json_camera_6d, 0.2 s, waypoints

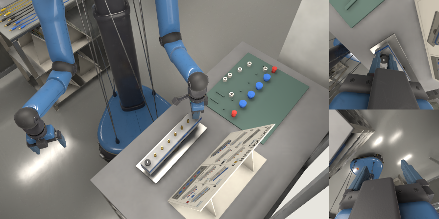R -457 150 1189, 4 54 84, -96 25 -11, 94. L 133 17 1291, 4 54 84, 9 84 -54, 23. Base. Camera 1207, -4 -54 -84
{"right": {"position": [-0.457, 0.150, 1.189], "rotation": [0.273, 0.803, -0.530, -0.961, 0.252, -0.115], "gripper": 0.094}, "left": {"position": [0.133, 0.017, 1.291], "rotation": [0.995, -0.097, 0.017, 0.091, 0.836, -0.541], "gripper": 0.023}, "base": [0.000, 0.000, 0.000]}

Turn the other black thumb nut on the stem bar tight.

{"right": {"position": [-0.457, 0.150, 1.190], "rotation": [0.273, 0.803, -0.530, -0.961, 0.252, -0.115], "gripper": 0.094}, "left": {"position": [0.132, 0.015, 1.292], "rotation": [0.720, 0.569, -0.397, -0.693, 0.621, -0.367], "gripper": 0.000}, "base": [0.000, 0.000, 0.000]}
